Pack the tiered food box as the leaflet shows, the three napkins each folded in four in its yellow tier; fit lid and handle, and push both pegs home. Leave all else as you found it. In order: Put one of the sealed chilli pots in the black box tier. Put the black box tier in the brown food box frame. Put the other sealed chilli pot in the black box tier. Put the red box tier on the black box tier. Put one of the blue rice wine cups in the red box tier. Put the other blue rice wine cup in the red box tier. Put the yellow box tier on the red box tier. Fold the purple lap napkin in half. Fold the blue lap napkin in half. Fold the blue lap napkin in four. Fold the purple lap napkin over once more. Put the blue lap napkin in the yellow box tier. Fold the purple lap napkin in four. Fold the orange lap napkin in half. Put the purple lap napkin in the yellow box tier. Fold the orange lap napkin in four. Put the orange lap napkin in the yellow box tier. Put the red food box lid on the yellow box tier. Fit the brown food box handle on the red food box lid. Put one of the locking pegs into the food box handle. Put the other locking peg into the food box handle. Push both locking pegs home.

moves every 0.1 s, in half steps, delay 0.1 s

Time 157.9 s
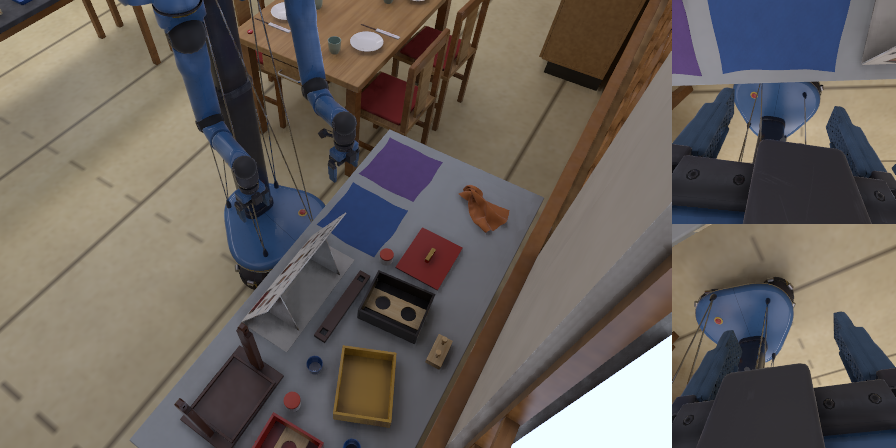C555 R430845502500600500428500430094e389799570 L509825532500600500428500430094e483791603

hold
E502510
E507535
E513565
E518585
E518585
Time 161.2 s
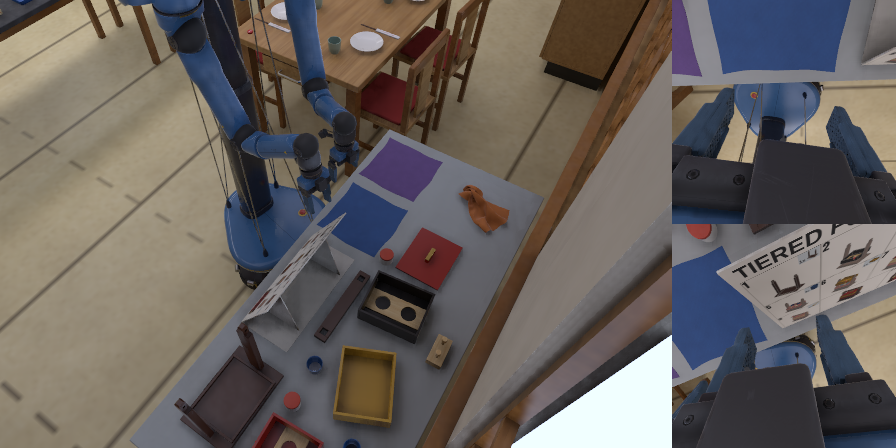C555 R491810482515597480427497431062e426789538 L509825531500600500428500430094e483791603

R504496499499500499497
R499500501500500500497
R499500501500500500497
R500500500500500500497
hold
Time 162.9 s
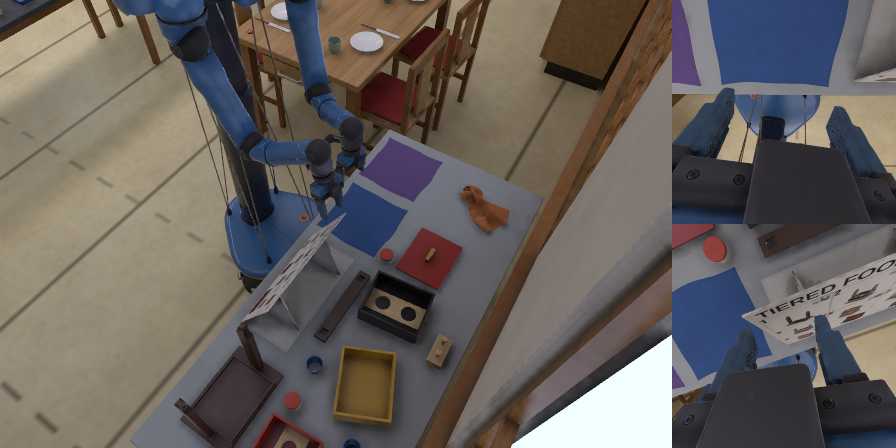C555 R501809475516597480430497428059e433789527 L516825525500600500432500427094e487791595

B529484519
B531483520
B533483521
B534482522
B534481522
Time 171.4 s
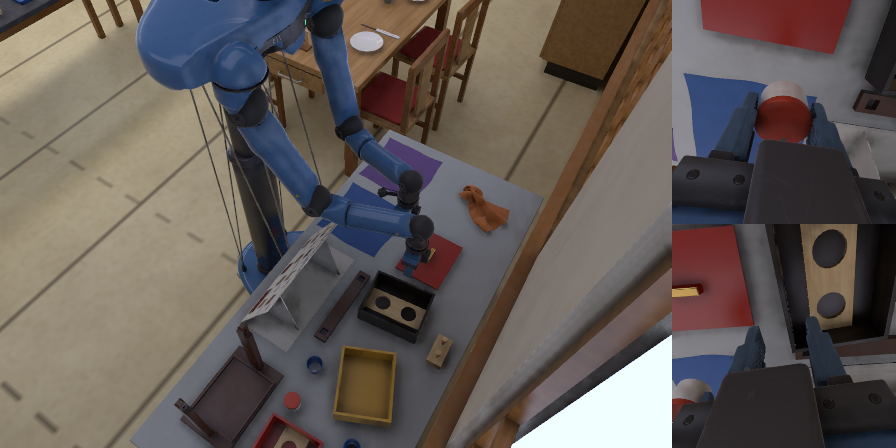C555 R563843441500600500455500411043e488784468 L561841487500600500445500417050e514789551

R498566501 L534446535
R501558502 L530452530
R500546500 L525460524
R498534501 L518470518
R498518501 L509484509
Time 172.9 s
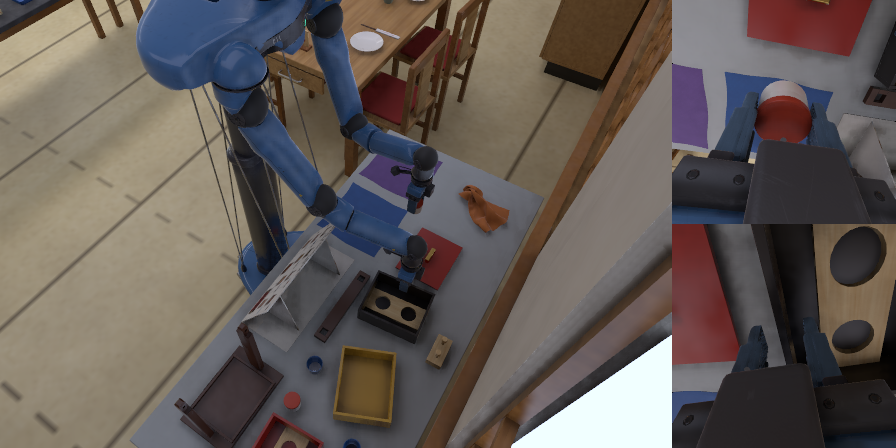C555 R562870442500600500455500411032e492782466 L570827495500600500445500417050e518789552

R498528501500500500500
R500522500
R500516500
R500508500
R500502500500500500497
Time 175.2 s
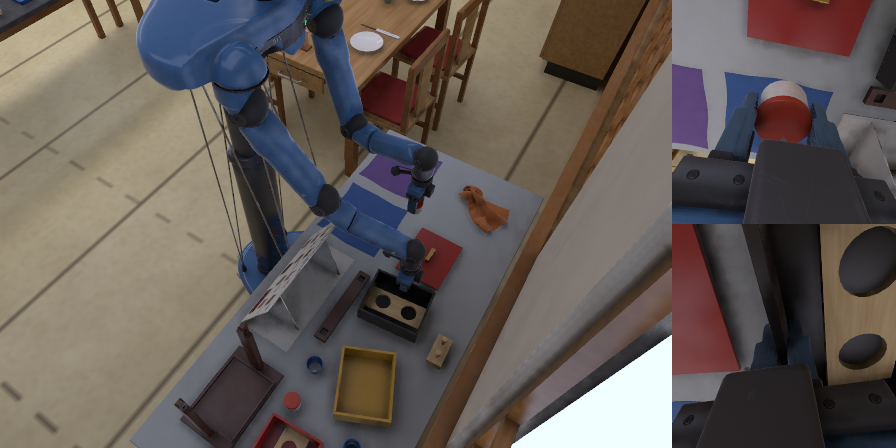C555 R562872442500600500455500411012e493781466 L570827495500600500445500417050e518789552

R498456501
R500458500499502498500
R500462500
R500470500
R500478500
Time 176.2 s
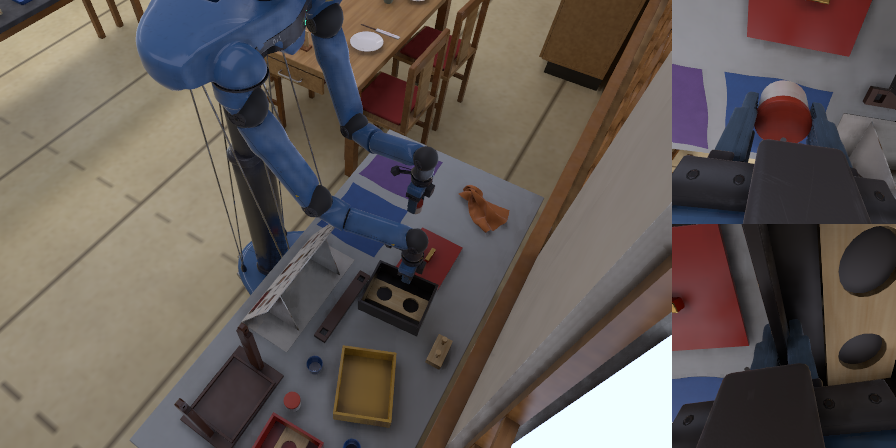C555 R562858442501600501454501411012e487785468 L570827495500600500445500417050e518789552

R498464505493480499500 L491502527
R499458507492478497500 L487502533500498500500
R499452507491474495500 L487502537
R495448509491470495500 L486502540500498500500
R497446508491468495500 L486504540
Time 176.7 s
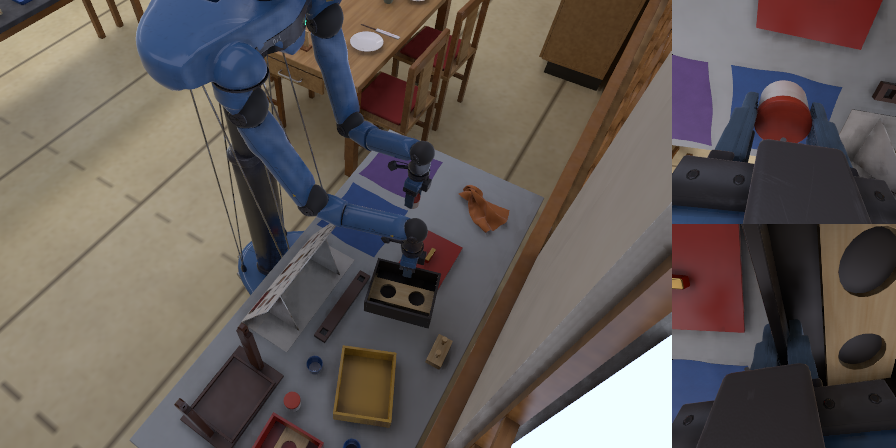C555 R562849443504600495472496404012e484787470 L568828503500600500446500416050e514791558

R499448507489470496500 L486504540500498500500
R500446509489470496500 L486504540
R498446510492470497500 L486504540502498499500
R500448509491470495500 L487504542
R500446509491470495500 L487502542500498500500
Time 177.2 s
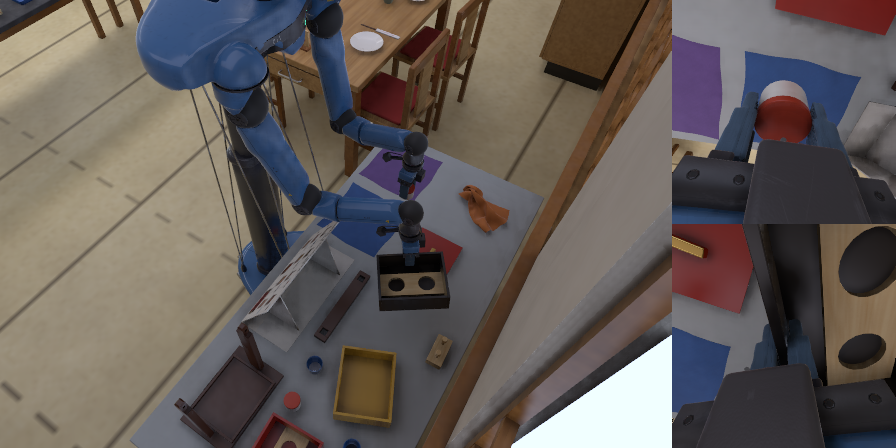C555 R562835446510599490502489401012e479789473 L564829514500600500447500415050e508794566

R498446510489470496500 L486502540500496500500
R495448513489470496500 L486504540
R493452519488470494500 L486504540501498502500
R492454521488470494500 L486504540
R489456528488470494500 L486504540500498500500
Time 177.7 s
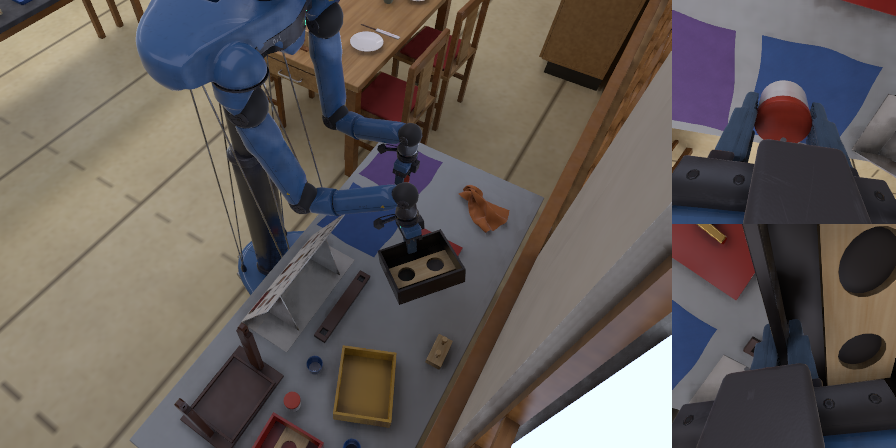C555 R561821449518597485530480407012e477790475 L561830525500600500449500414050e501796573

R487458533487470495500 L487504542
R485462538485470496500 L487502542500498500500
R482464542487472495500 L486502540
R480464543486472493500 L486504540502498499500
R481464544486472493500 L486504540502496499500
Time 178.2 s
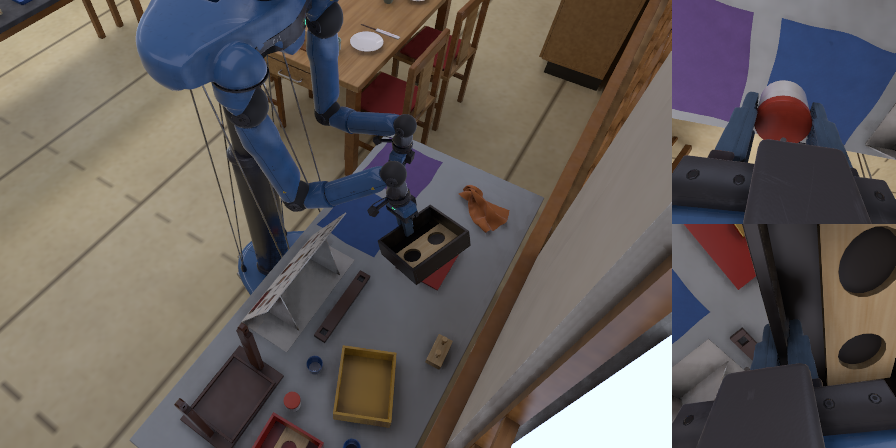C555 R558810459527594481554468422012e471792479 L558832536500600500451499413050e494796579

R480464545486472493500 L486502540
R479466548487472495500 L486504540500498500500
R474470557487472495500 L486504540500498500500
R467474565487474495500 L486504540500498500500
R461484572489478496500 L486504540
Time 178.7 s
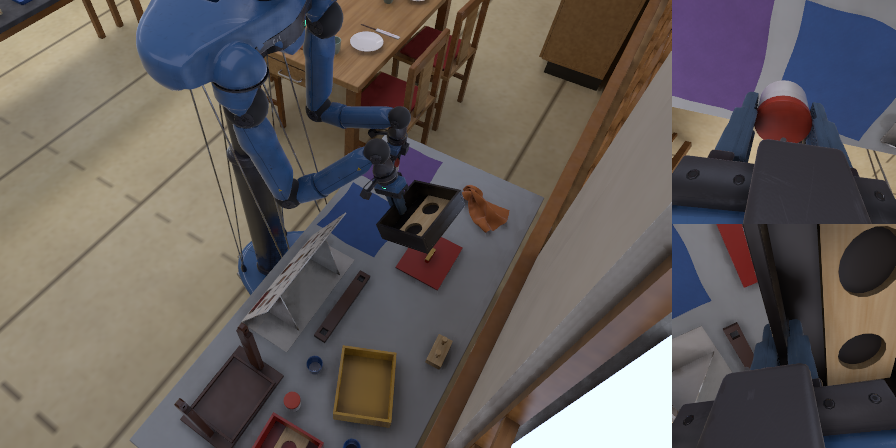C555 R551800474538590477573456447012e462794484 L554833549500600500453500412050e484795584

R459494573492484497500 L486502540500498500500
R461498567494490496500 L487502537
R464500559496492497500 L489504532502498499500
R471502547497492499500 L492502526
R480502536499494498500 L493500519
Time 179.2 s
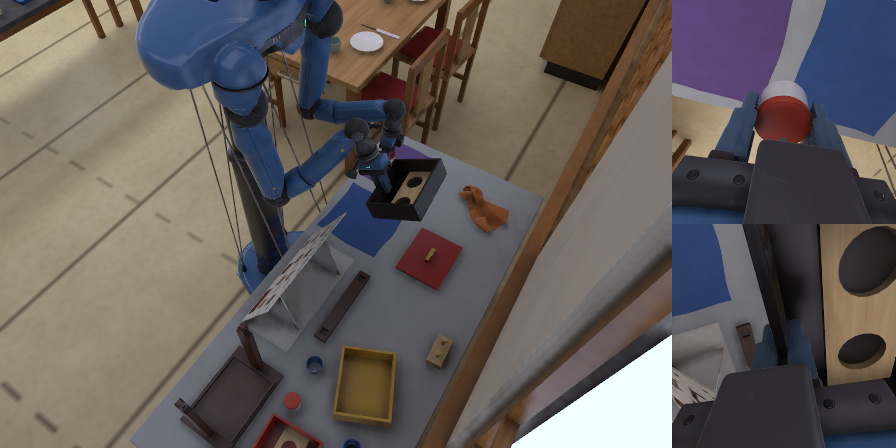C555 R541799491543587477577451459012e455796486 L551834558500600500454500411050e478795585

R489500519 L496500511500498500500
hold
R500498500
hold
hold
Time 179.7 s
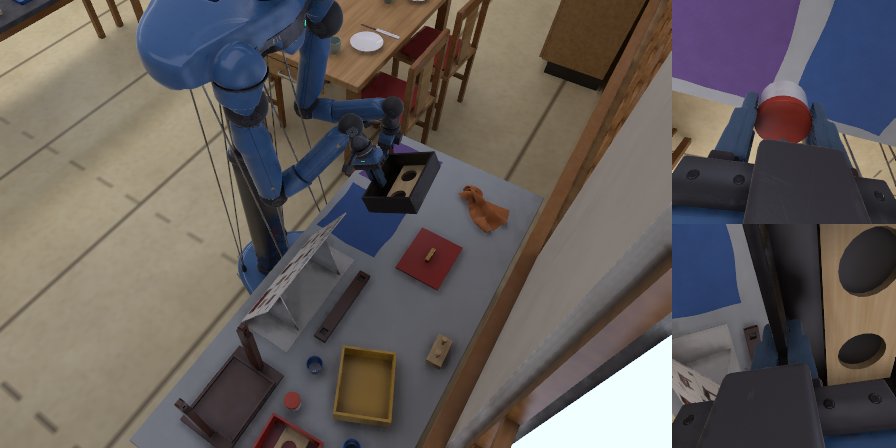C555 R539800496543587478578451461012e453796486 L550835561500600500455500411050e476794585

R500496500498500496500 B497497499
B492491498
B486485496
B481479494
L491494495 B476474493
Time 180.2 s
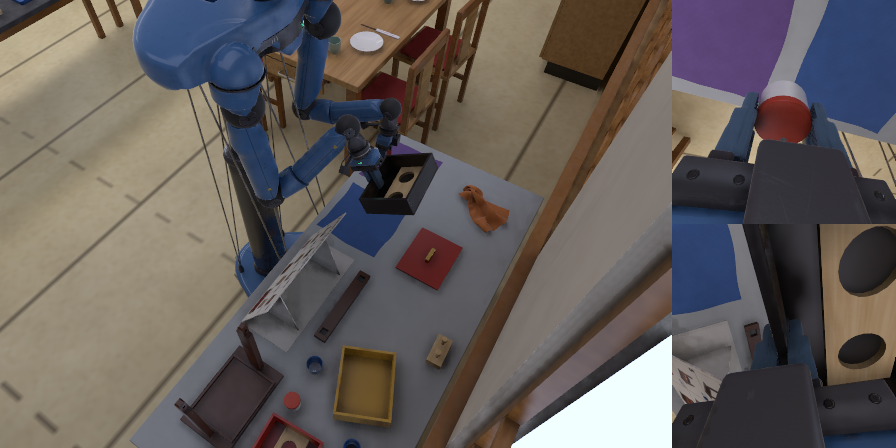C555 R535800494543587477578451461012e448796484 L547835559500600500455500411050e472794583

B472470492
B470468491
B468466490
B467464490
B467464490
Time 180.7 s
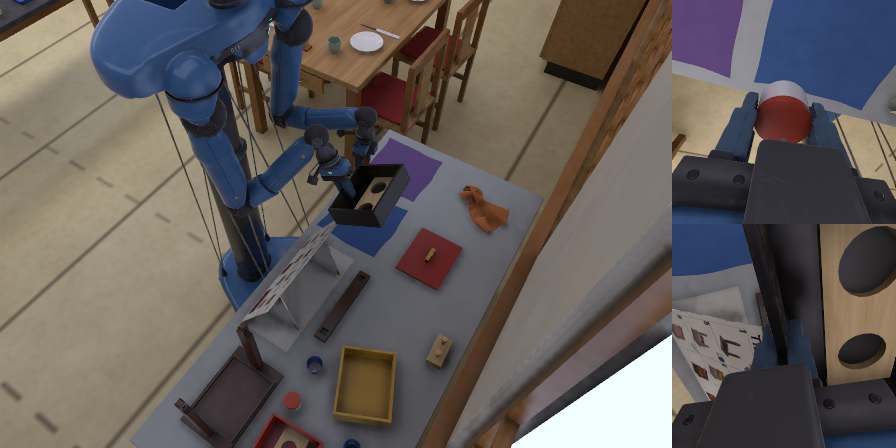C555 R511800483543587476576451458012e425796476 L525835547500600500452500412050e452794574

B468466490
B469468491
B473470492
R502498503 B477475493
B481480494
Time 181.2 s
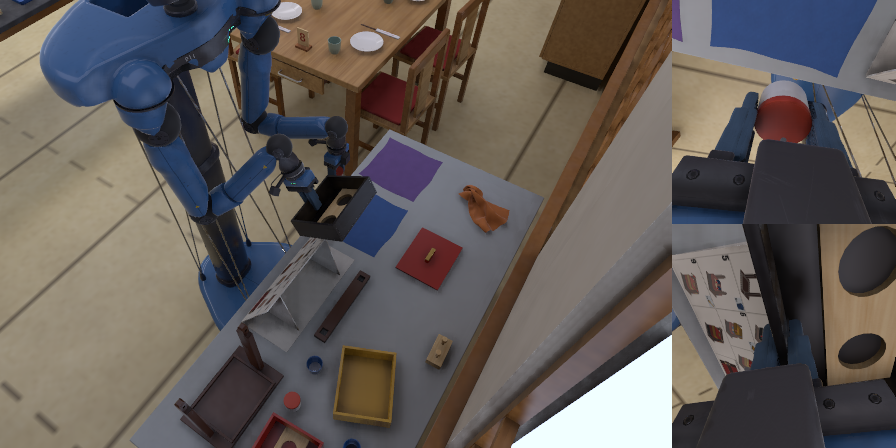C555 R485800472542587474575451456012e399796468 L501834536500600500449500414050e429794565

B486485496
B493491498
hold
B500496499
B499491499
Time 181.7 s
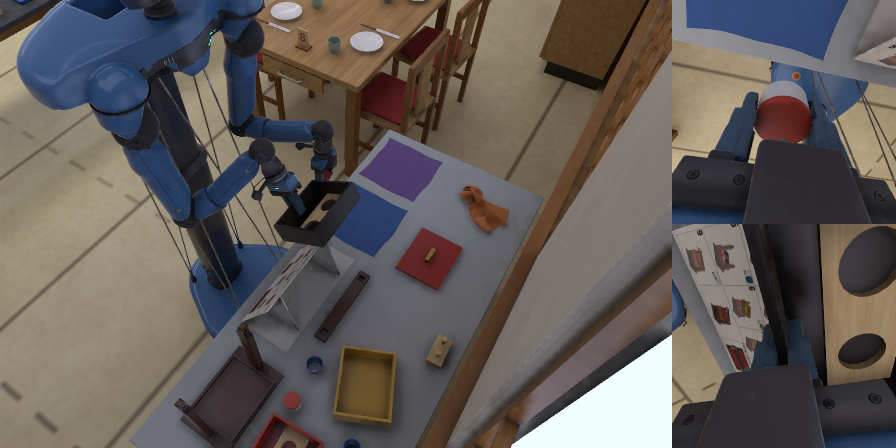C555 R475800468542587474574451455012e389796465 L492834531500600500447500415050e421794562

B499484499
B499478499
B499472499
B498467498
B498463498
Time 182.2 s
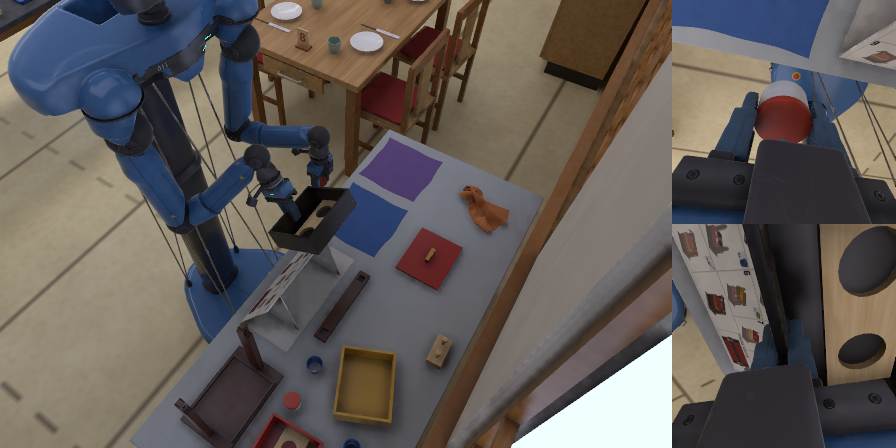C555 R469800459542587473574451454012e381796454 L486835522500600500447500415050e413794551

B498459498
B498455498
B497452497
B497449497
B497445497
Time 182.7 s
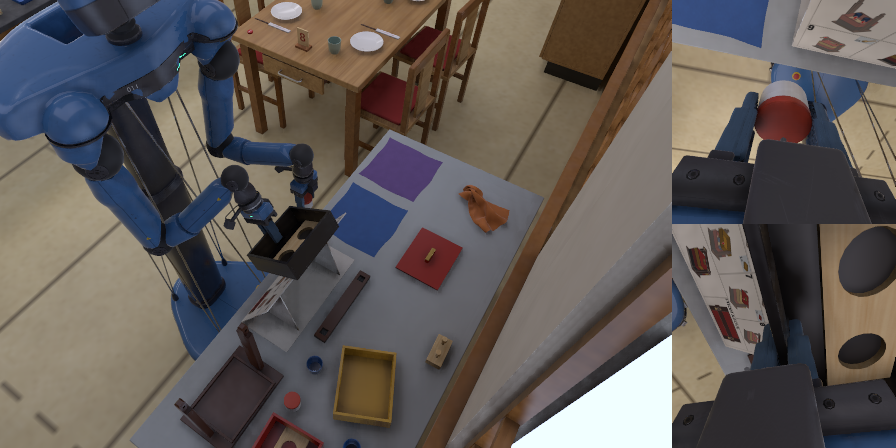C555 R455800438541587473574451454012e366796434 L472835501500600500446500416050e399794530

B497443497
B497443497
B498443497
B497443497
B497443497
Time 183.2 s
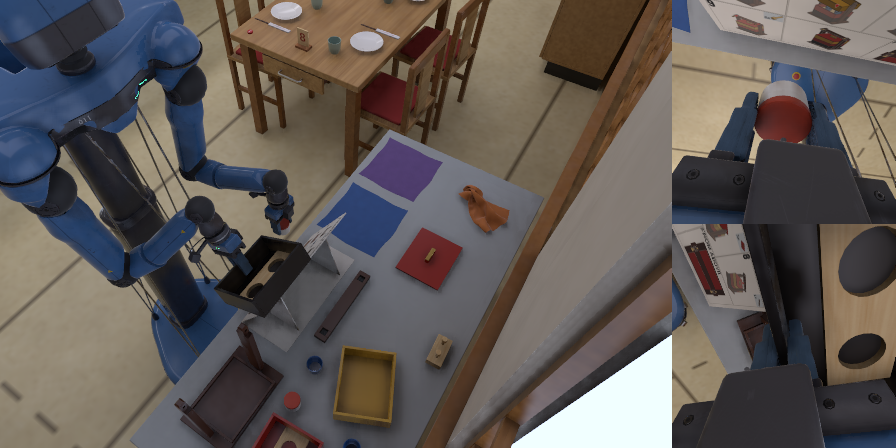C555 R435800411541587473573451453012e347796407 L454834473500600500445500416050e381794503

B497444497
B497447497
B497450497
B498452497
B498455498
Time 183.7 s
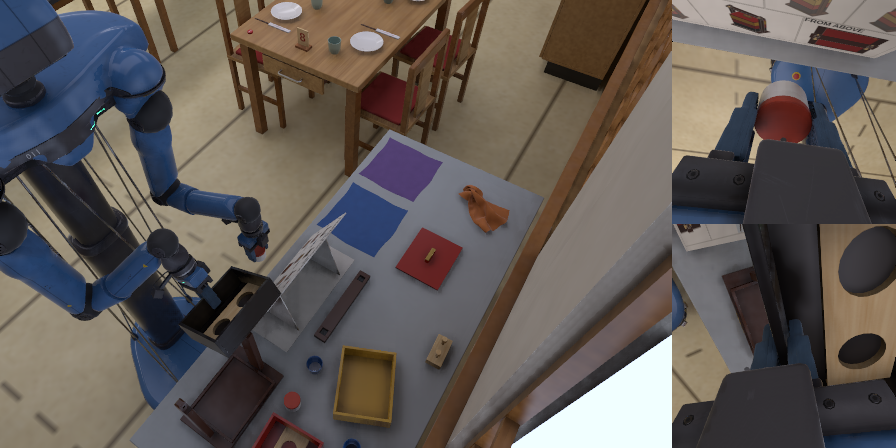C555 R416800385541587472572451452012e329796384 L436834448500600500444500417050e364794479

B498460498
B498465498
B499470498
B499475499
B499481499
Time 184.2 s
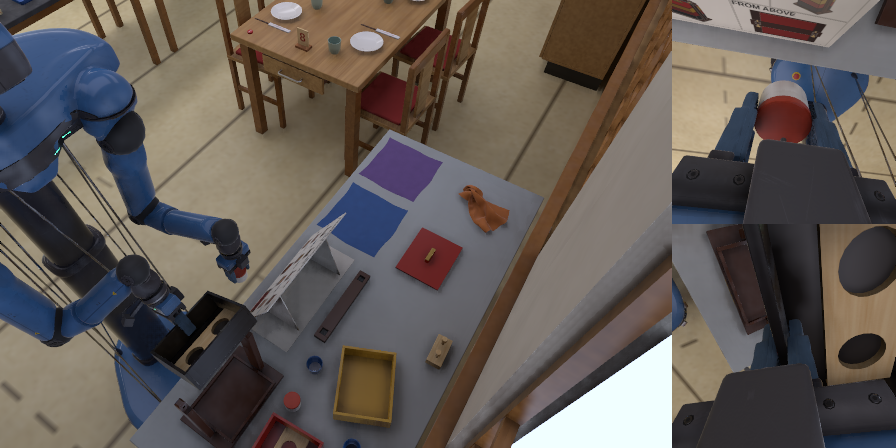C555 R405800370541587472572451451012e319796371 L425834432500600500444500417050e355794466

B499486499
B500492500
hold
hold
hold
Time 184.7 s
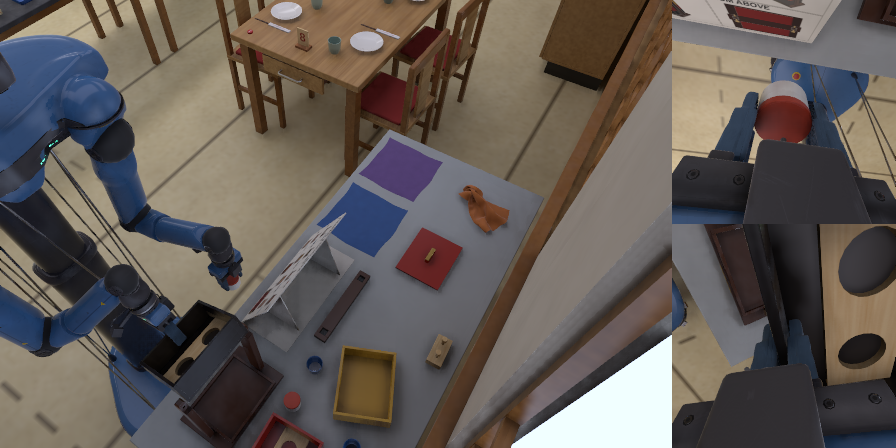C555 R401800364541587472572451451012e315796366 L421834427500600500444500417050e351794461

R503498501
R504500495500500500500
R506502494501498502500
R508502495501498502500
R508502495501500502500
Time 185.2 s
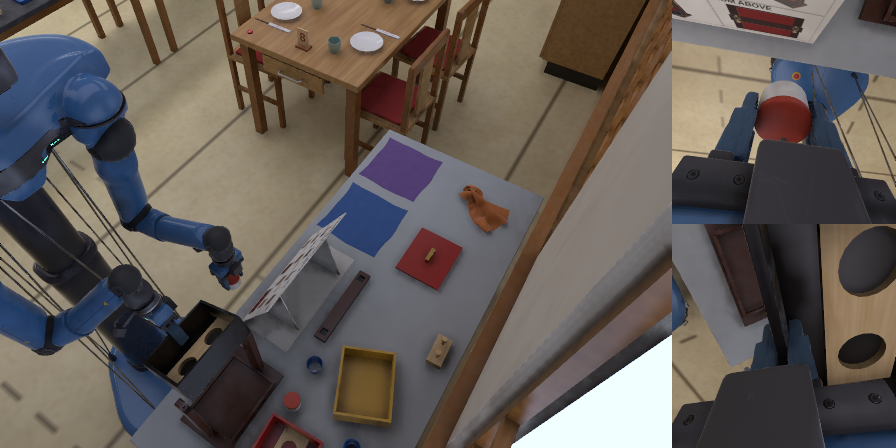C555 R403800364539588473573452451012e316796366 L421835427500600500444500417050e351794461

R509500496
R508500497502500499500
R506504498503498501500
R503506498501498502500
R503506498501500502500
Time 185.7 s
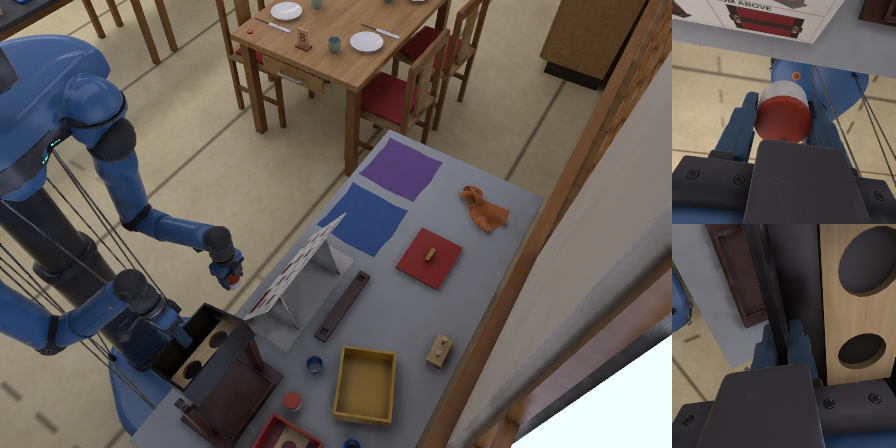C555 R405802363537590476575456451012e319795366 L421835427500600500444500417050e351794461

R505506497501500502500
R503508498501500502500
R502508499501500502500
R500508500501500502500
R500508500501500502500
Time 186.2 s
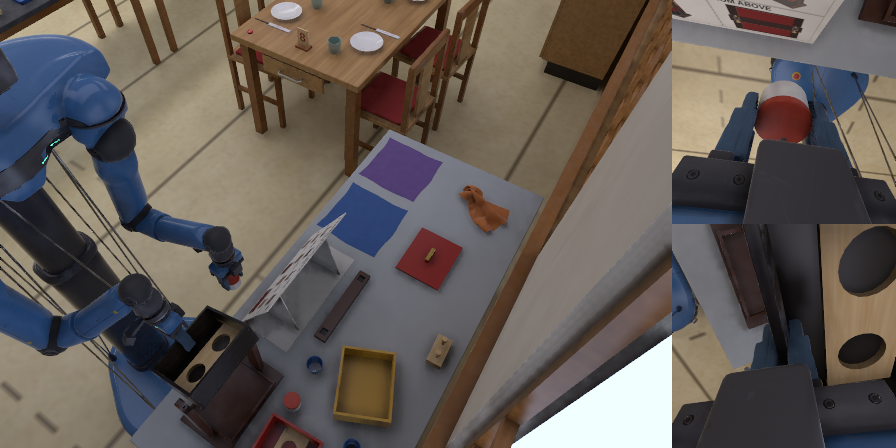C555 R406805362534591478576459450012e320795366 L421835427500600500444500417050e351794461

R500508500501500502500
R500508500501500502500
R500508500501500502500
R500508500501500502500
R500508500501500502500
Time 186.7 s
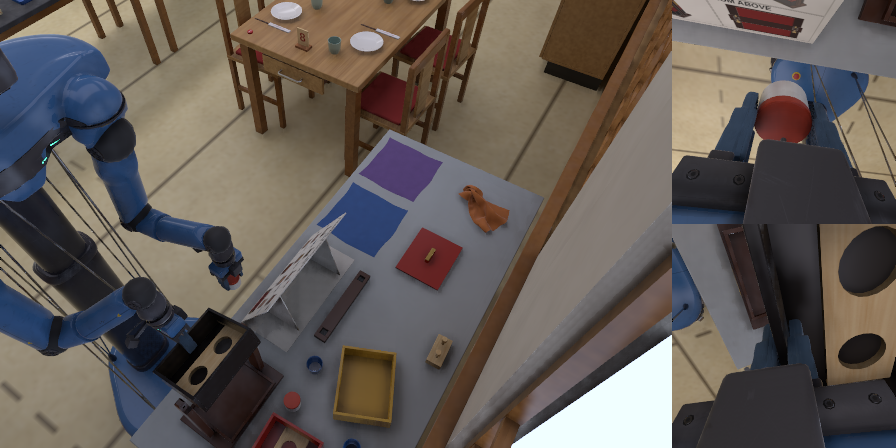C555 R406808362531593480578463449012e320795366 L421835427500600500444500417050e351794461

R500508500501500502500
R500508500501500502500
R500508500501500502500
R500508500501500502500
R498510501501500502500
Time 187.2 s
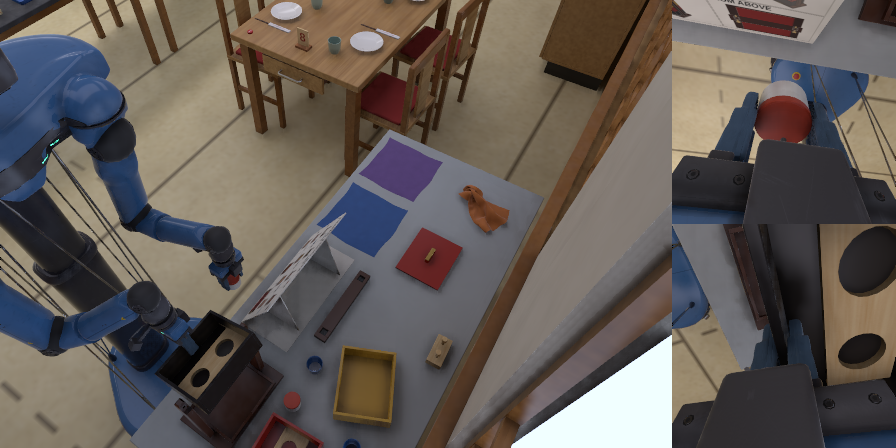C555 R406811362527594482579467448012e321795365 L421835427500600500444500417050e351794461

R498510501501500502500
R500508500501500502500
R500508500501500502500
R499508498501500502500
R500508500501500502500
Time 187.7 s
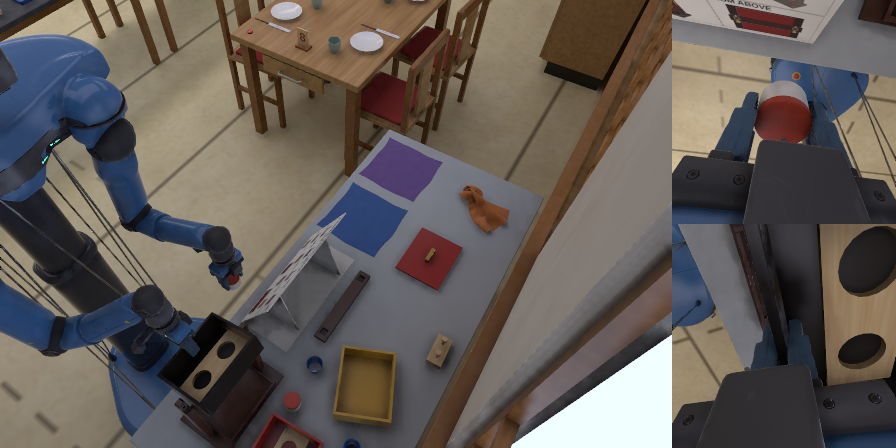C555 R406815362524596484580471448012e321795365 L421835427500600500444500417050e351794461

R500508500501500502500
R500508500501500502500
R500508500501500502500
R500506500501500502500
hold
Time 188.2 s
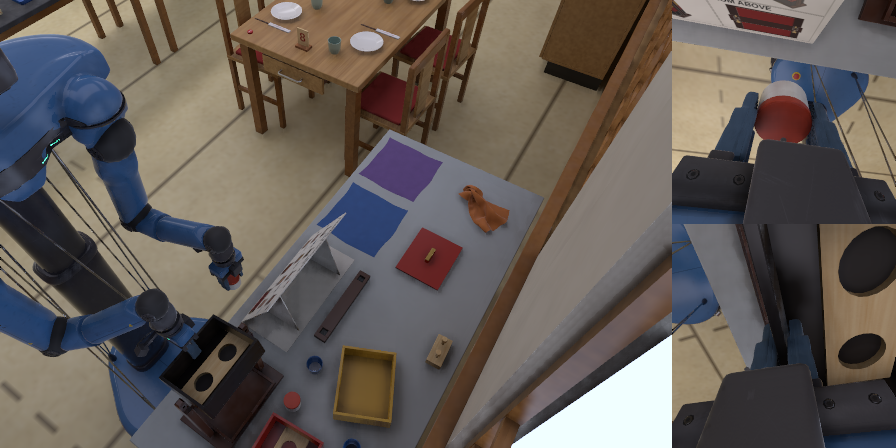C555 R406818362521597486581475447012e322795365 L421835427500600500444500417050e351794461

hold
hold
R498498501
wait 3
R499502498500500500500
R499508498501500502500
R498514497502500503500
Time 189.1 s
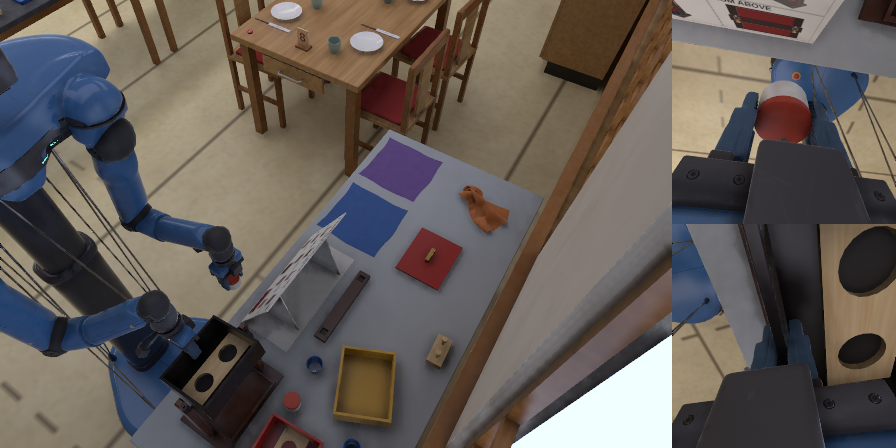C555 R406819362519597487582477447012e322795365 L421835427500600500444500417050e351794461

R498518497503500505500
R499528498505500508500
R502536499507500510500
R502542499507502510500
R500544500508500512500
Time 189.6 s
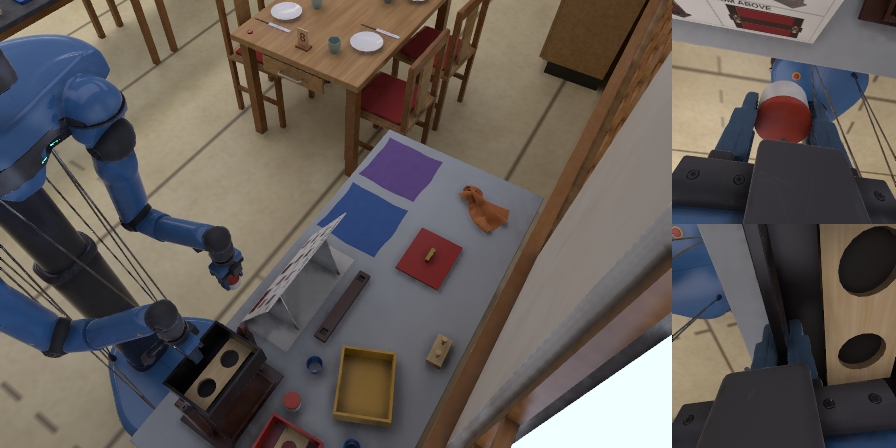C555 R406827362511599493583488446012e324794364 L421835427500600500444500417050e351794461

R499546498508500512500
R499546498505500508500
R500546500503500505500
R500546500
R500546500
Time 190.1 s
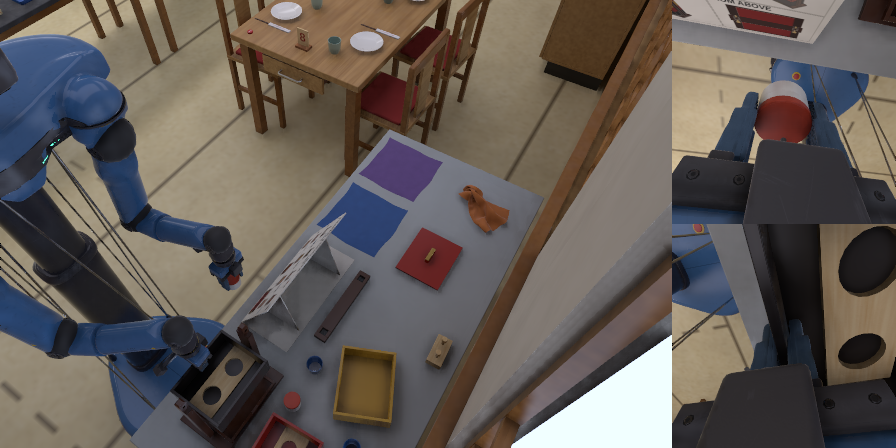C555 R406841361500600500584499445012e327794363 L421835427500600500444500417050e351794461

R498546501
R498548501
R500548500
R500546500
R500546500
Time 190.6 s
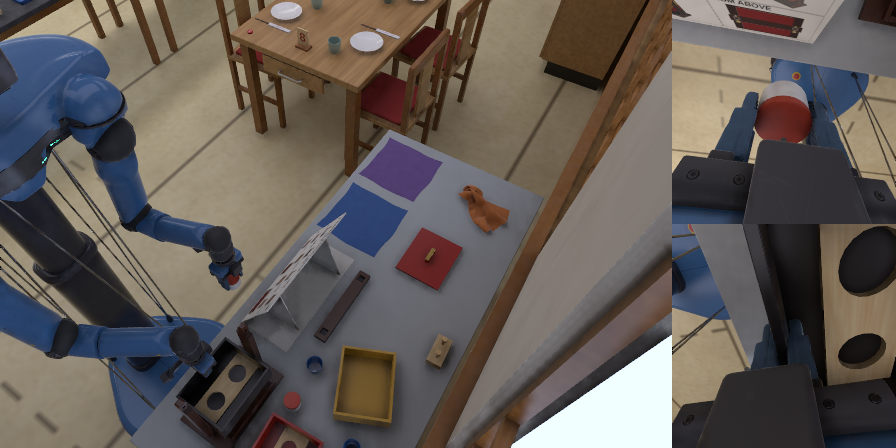C555 R406854362501600500584499445012e326794363 L421835427500600500444500417050e351794461

R500542500
R500536500
R500528500
R500522500
R500510500
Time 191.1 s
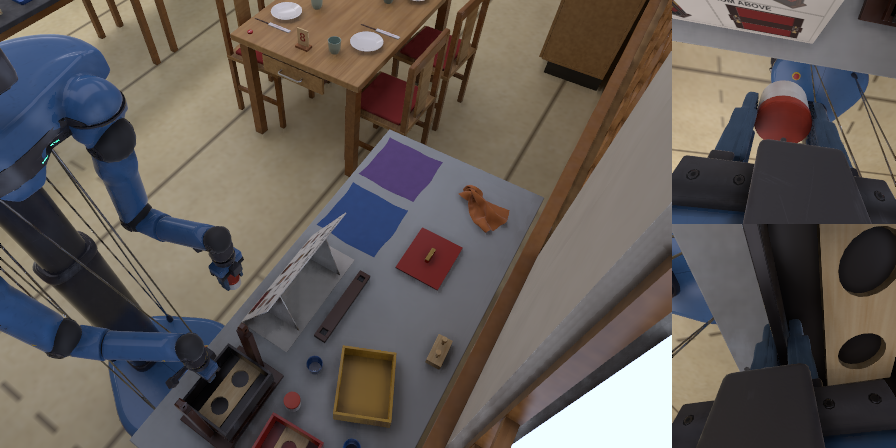C555 R406866362501600500584499445012e327794363 L421835427500600500444500417050e351794461

hold
hold
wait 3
R502498499
hold
R502496499
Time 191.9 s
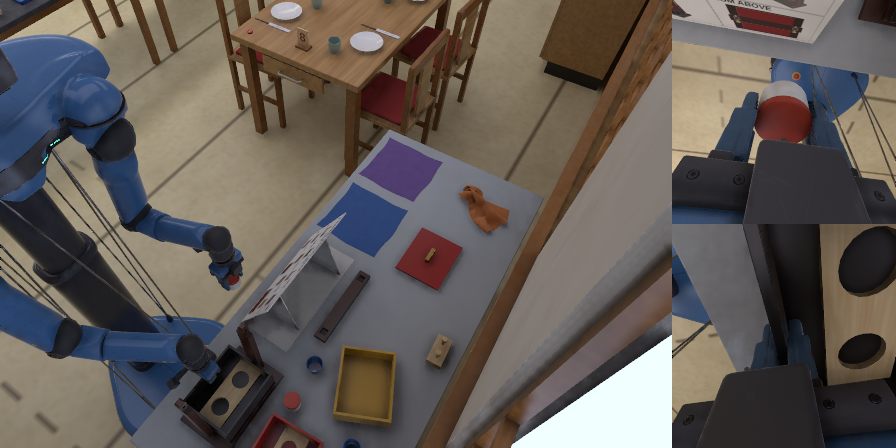C555 R406868362501600500584499445012e327794363 L421835427500600500444500417050e351794461

hold
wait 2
R500500500
R500502500
R500504500
R500504500
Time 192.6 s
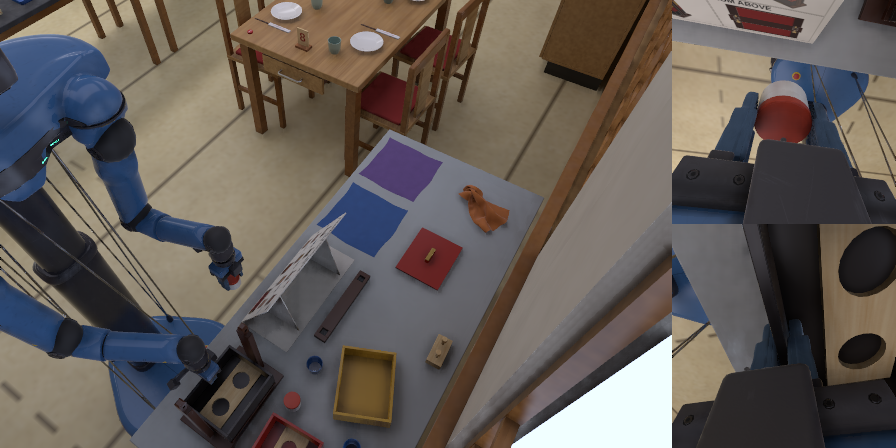C555 R406868361501600500584499445012e328794363 L421835427500600500444500417050e351794461

R500502500
R500502500
R500504500
R500504500
R500502500
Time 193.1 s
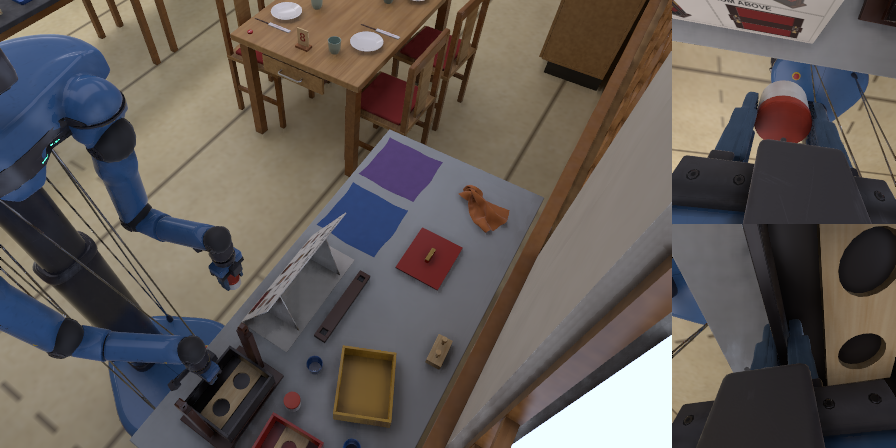C555 R407870361501600500584499445012e328794363 L421835427500600500444500417050e351794461

R500502500
R500502500
R500504500
R500504500
R498504501500500500500
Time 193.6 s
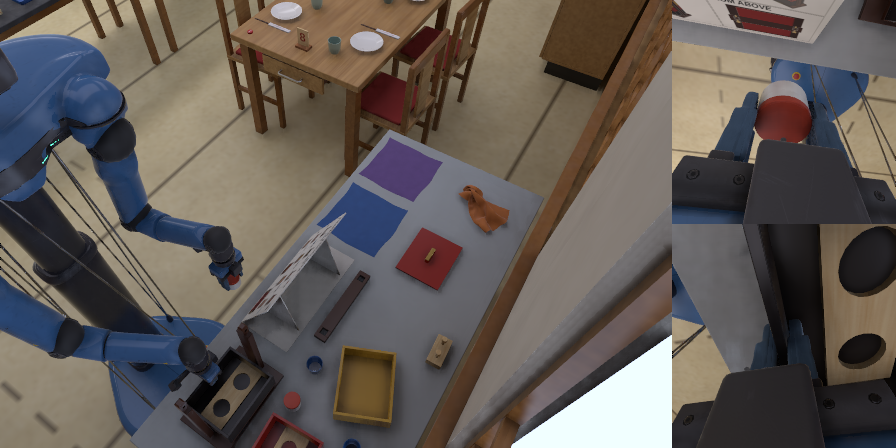C555 R407871361501600499584499445012e328794363 L421835427500600500444500417050e351794461

R500498500499500498500
hold
R500498500
hold
hold
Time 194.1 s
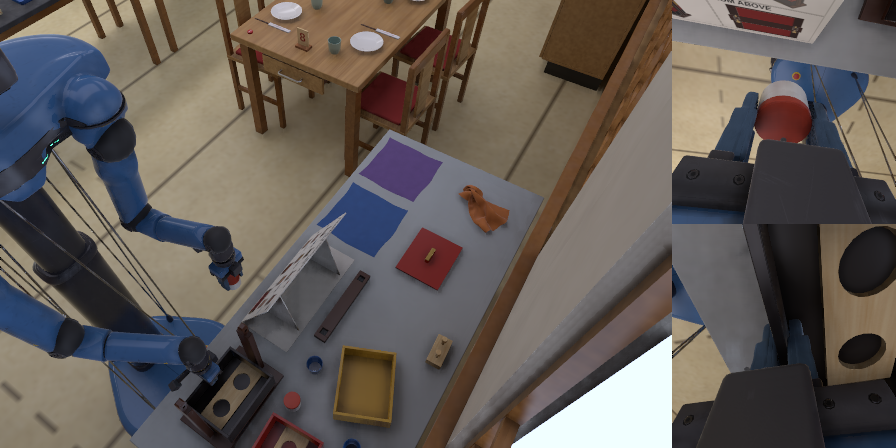C555 R406871361501600499584499445012e328794363 L421835427500600500444500417050e351794461

hold
R500500500501500502522
hold
R499500498
hold
hold
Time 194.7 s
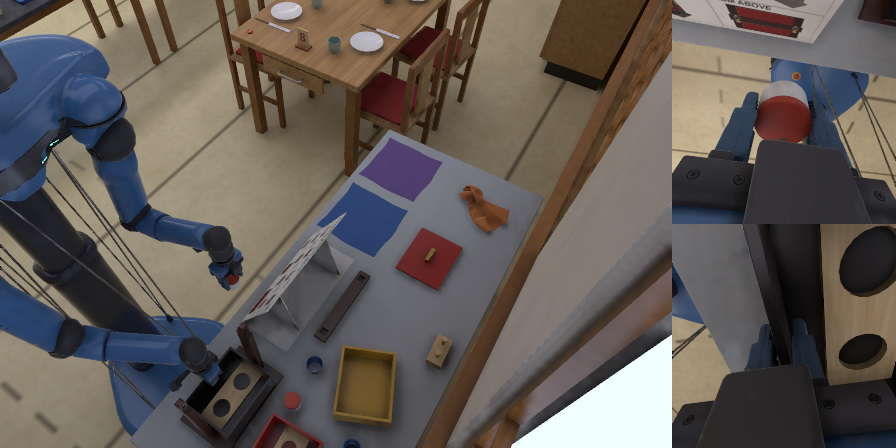C555 R406871361500600500584500445027e329793363 L421835427500600500444500417050e351794461

hold
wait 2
R498486501 L499500496
R499474503 L496500491
R501462502 L495500484
R497454499500502500500 L492500481
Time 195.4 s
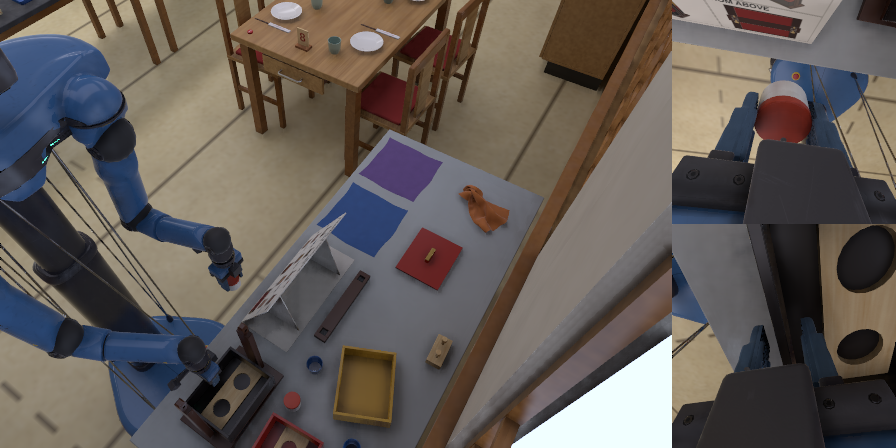C555 R406868361500600500584500445034e328794363 L421835426500600500444500417050e351794461

R491446494500508500500 L493502478
R482444488500514500504 L492502477
R471450478501520497500 L489502469
R462460472499528496507 L487504458
R460466469498532497500 L483506442
